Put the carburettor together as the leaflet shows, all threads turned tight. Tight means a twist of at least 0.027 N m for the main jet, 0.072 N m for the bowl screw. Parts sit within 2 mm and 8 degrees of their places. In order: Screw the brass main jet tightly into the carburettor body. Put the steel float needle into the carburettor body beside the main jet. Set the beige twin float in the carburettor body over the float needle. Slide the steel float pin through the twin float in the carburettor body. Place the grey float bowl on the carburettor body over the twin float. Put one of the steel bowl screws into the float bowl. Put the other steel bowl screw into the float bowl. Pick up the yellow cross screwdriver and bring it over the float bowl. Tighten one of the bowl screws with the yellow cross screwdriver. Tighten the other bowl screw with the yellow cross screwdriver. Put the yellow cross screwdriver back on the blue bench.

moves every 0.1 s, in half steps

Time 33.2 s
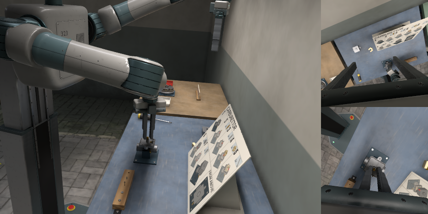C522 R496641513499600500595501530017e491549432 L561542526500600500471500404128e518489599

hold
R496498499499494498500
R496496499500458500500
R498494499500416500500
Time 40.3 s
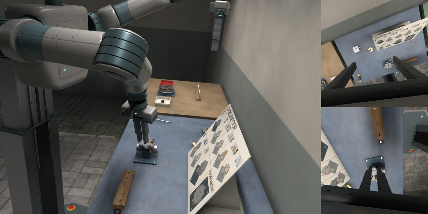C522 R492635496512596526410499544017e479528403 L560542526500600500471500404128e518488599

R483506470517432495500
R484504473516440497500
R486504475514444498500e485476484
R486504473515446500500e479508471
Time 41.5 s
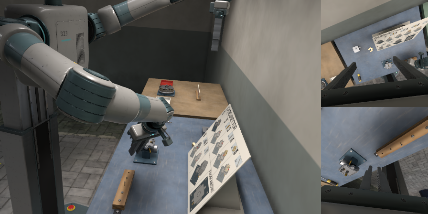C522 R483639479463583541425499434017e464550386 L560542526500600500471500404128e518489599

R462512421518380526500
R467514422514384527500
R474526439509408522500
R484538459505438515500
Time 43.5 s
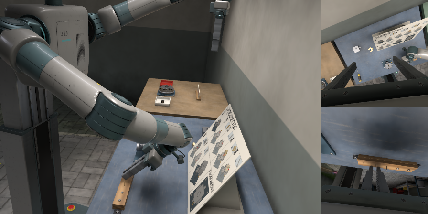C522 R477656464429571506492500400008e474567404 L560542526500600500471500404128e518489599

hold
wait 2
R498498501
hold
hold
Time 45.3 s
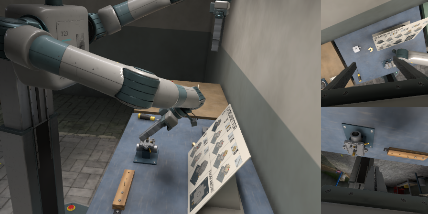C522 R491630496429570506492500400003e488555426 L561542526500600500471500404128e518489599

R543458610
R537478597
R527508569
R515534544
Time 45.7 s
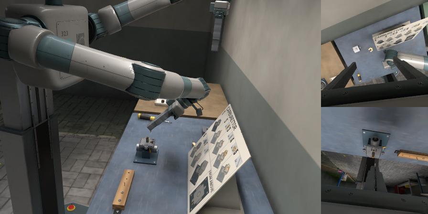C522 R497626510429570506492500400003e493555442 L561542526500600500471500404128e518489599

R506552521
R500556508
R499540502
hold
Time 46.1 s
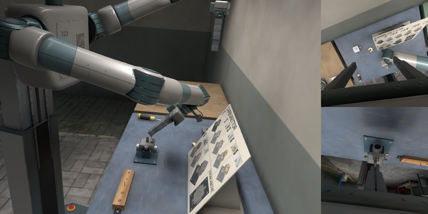C522 R498635513429570506492500400003e492560447 L561542526500600500471500404128e518488598

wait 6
R497498497
hold
hold
hold
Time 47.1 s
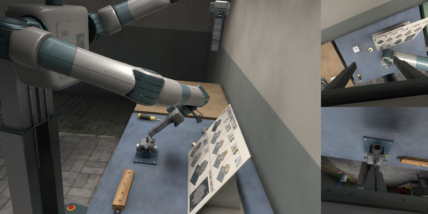C522 R498636513429571506492500400003e492561447 L561542526500600500471500404128e518489599

R496510499
R496522499e497510509
R494526500e498512513
R496522499
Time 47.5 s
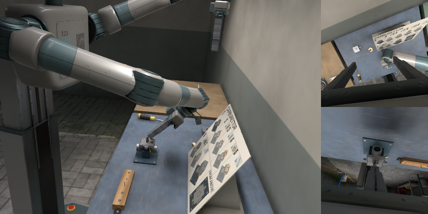C522 R498638512429570506492500400003e492562448 L561542526500600500471500404128e518488599

hold
R498506499
hold
hold
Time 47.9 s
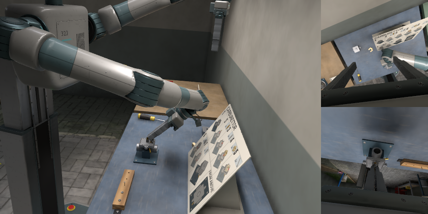C522 R498640513429571506492500400003e492562449 L561542526500600500471500404128e518488599

R496500499500500500512
hold
hold
hold
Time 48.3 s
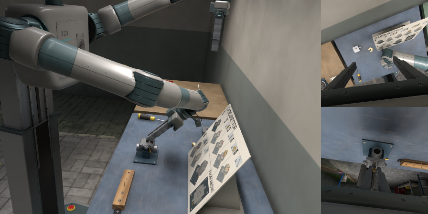C522 R498640513429570506492500400015e492563449 L561542526500600500471500404128e518488599

hold
hold
R498496499499500498515
R498482499
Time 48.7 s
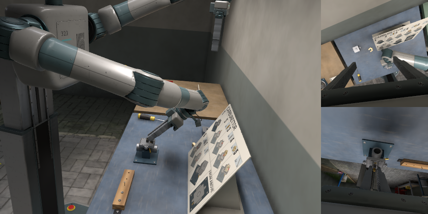C522 R498640513430571506492500400028e492563449 L561542526500600500471500404128e518488599

R497466497
R497454497
R497452497
R498464499
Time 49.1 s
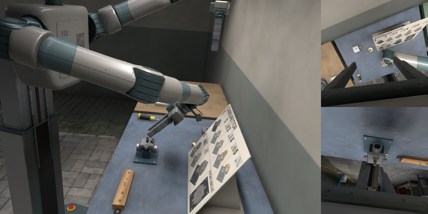C522 R498634512430571506492500400030e493559447 L560542526500600500471500404128e518488599

hold
hold
hold
hold
R494486487500496494500 L494522502500486500460
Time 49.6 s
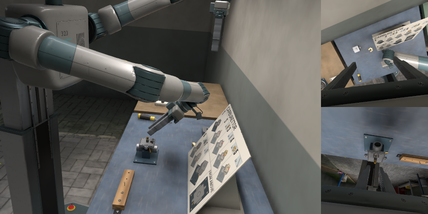C522 R498632513430571506492500400030e493558446 L561542526500600500471500404128e518488599

R490480472499488484500 L493550506500468500460
R483488442499476463500 L493586511500446500460
R478506417503464445487 L492610515500430500470
R474520397507454431500e478426375 L492624515500424500500e512544526
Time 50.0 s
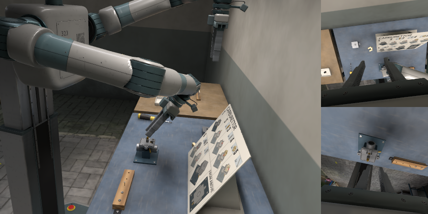C522 R495632503446584497506500400017e492551436 L560556528500600500501500400066e519493602

R472524391511450426500 L492626515500422500500e511544522
R472522390517446422500 L490628515500420500500e512546519
R469522388524444420500 L491632517500416500500e513552517
R466518393531442422500e402472323 L491634519500416500500e513552515
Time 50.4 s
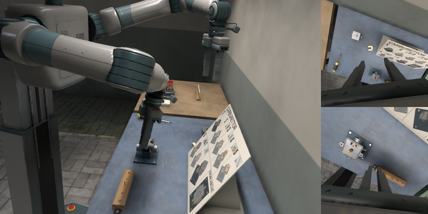C522 R492636485489599496535500406017e485540413 L559577531500600500544500410066e521500606

R463514403537444427500e374500314 L492630517500418500500
R464510413538446432500e346522310 L492622515500422500500
R462506421543450439500e312542316 L492614515500428500500
R463504425542454446500e286542326 L492608515500432500500
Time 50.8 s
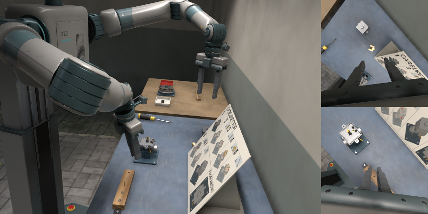C522 R487639470524595520561501420017e462542383 L559597534499600500577501437066e522507608

R464504427543456448500e267534346 L492606515499434498500
R463506430544458452500e263526376 L494612516499430498500
R461510432545458455500e277518408 L493622519499424498500
R469522445538466466500e333518443 L494634521500416500500
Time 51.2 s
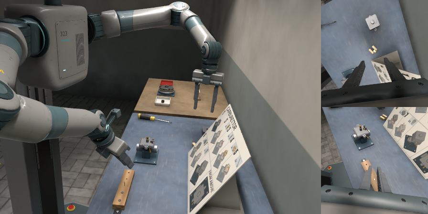C522 R482640460537581546576501435017e425547361 L558613536500600500594500467066e524515608

R480536462526478476500e403524475 L494642523500412500500
R492534481 L494642523500414500500
L496636522499422498500
R498510501 L494616516498442499500
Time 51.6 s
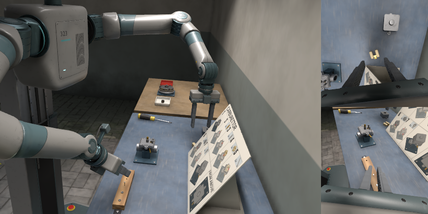C522 R480645455540571558582500443017e413551357 L557638539500600501598500518066e526526606

L495594510498464499500
L495562506499482498500
L497534503
hold
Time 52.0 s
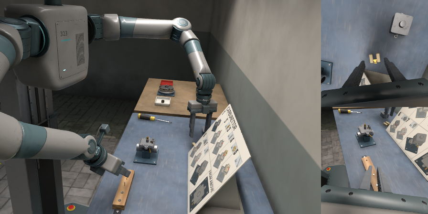C522 R479646455540571558582500443017e412551357 L557649540500600500596500529066e527534605

hold
hold
L498498501
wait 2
R499498502
R499498504 L496496501
R500498506
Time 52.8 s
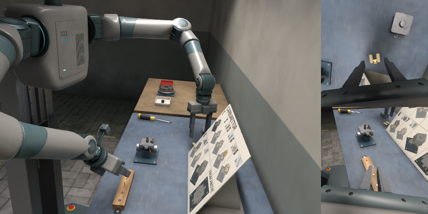C522 R480646455540571558582500443017e412551358 L557649540500600500596500529066e527534605

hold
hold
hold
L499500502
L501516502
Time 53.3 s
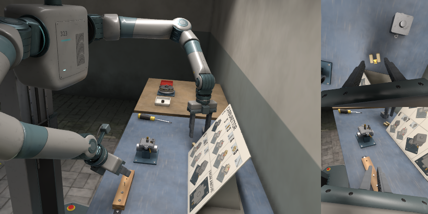C522 R480646456540571558582500443017e413551358 L557649540500600500596500529066e527534605

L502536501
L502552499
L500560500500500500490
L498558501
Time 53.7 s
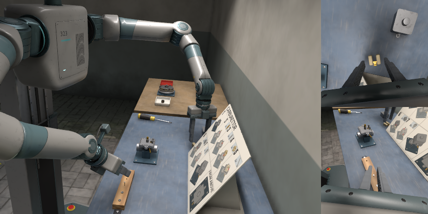C522 R480646456540571558582500443017e413551358 L557656540500600500596500529062e527539603

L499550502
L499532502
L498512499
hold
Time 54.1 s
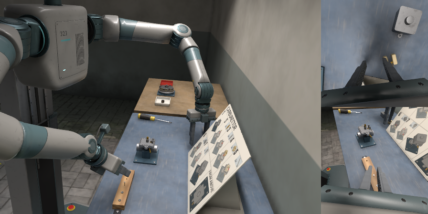C522 R480646456540571558582500443017e413552358 L557659540501600500596499529056e527541602

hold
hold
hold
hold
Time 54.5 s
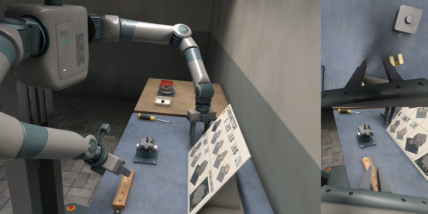C522 R480646456540571558582500443017e413551358 L557659540500600500596500529056e527541602

L499472502500500500510
L499446502
L499426502
L498426501
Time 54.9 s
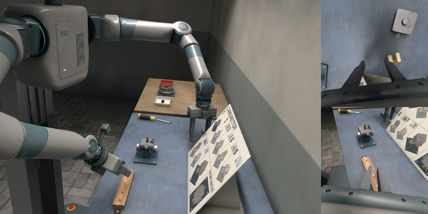C522 R480646456540571558582500443017e413551358 L557653540500600500596500529066e527537604

L497448503
hold
L499488502
hold
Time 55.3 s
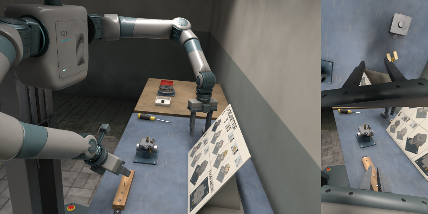C522 R480646456540571558582500443017e413551358 L557647540500600500596500529066e527534606

hold
hold
L505500503500528500500
L511500503500558500500
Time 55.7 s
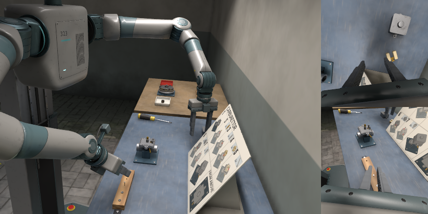C522 R480646456540571558582500443017e413551358 L557646540500600500596500528066e527534606

L518502505500590500500e502508493
L523502506500610500500e503508489
L525502507500624500500e503506491
L527502507498630501500
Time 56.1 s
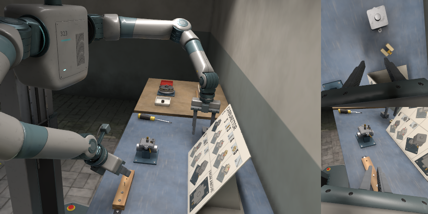C522 R480646456540571558582500443017e413551358 L561647541500600500596500472066e527535605

L527502507498632501500
L528502509500632500500
L526502509499632498500
L526502509499634498500e502512491
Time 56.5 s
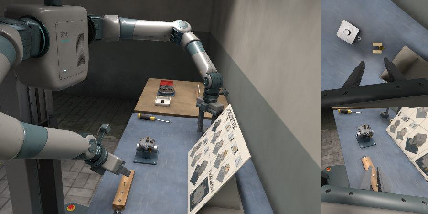C522 R480646456540571558582500443017e413552358 L565648541500600500552500415066e527537605

L528502509499634498500
L528502509500634500500
L528504509500632500500
L527502507500630500500
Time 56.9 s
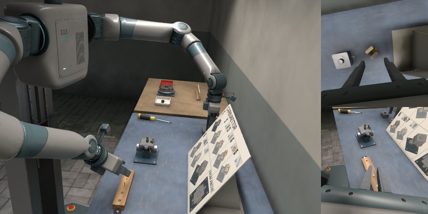C522 R480646456540571558582500443017e413551358 L570648543499600500481500402066e527539604

L523502506499610498500
L517502508499590498500
L514500504499570498500
L510498505499550498500e499532502
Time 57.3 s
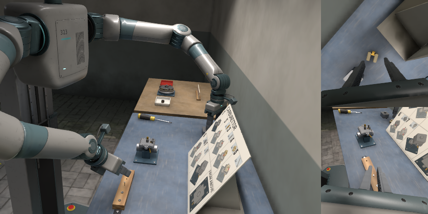C522 R480646456540571558582500443017e413551358 L574649543500600500432500426066e527541603

L505498503500530500500e495530506
hold
hold
hold
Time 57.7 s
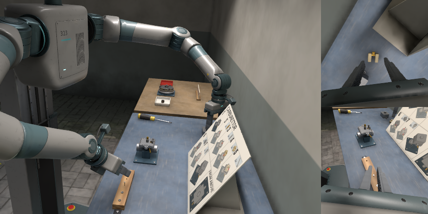C522 R480646456540571558582500443017e413551358 L574649544500600500423500436066e527545605

hold
L498490501
L498482501
L499482502
hold
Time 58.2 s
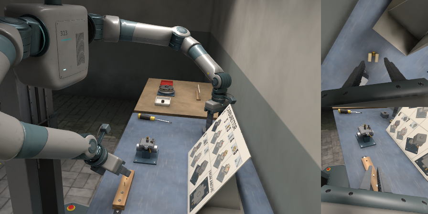C522 R480646456540571558582500443017e413551358 L574647544500600500423500436066e527544605

hold
L498496501
hold
hold
L498500501499502498500e497520503
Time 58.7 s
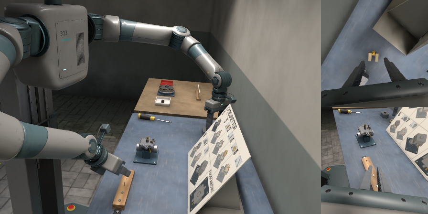C522 R480646456540571558582500443017e413551358 L575646544500600500423500436066e526543605

Le495522506
L497500503
hold
hold
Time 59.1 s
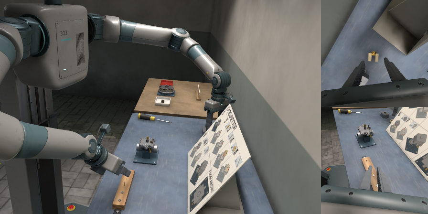C522 R480646456540571558582500443017e413551358 L574647544500600500423500436066e526546606

hold
hold
hold
hold
hold
L498496501
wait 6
L498472501500498500500
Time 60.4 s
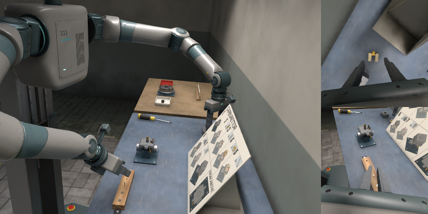C522 R480646456540571558582500443017e413551358 L574646544500600500423500436066e526546606

L499446502501492502500
L499422502502470501500
L497420503503446503500
L497438503504416505500
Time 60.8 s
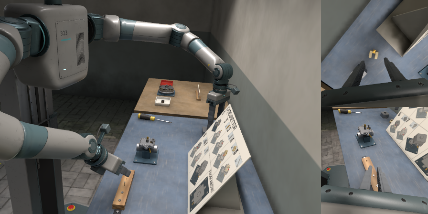C522 R480646456540571558582500443017e413551358 L574635544499600501436500423066e526541608

L497464503504394507500
L497486503503380510500e506492484
L496498501503372510500e506500484
L496502501501370510500
